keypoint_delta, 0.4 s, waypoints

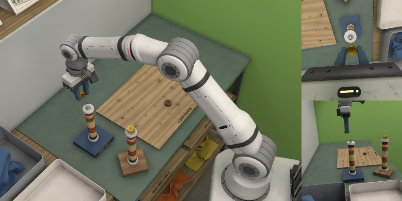R -246 1091 972, -1 100 0, -64 -1 -77, 29. Base. Camera 2175, 0 76 65, 100 0 0

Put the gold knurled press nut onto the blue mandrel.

R504505498482499479518499521
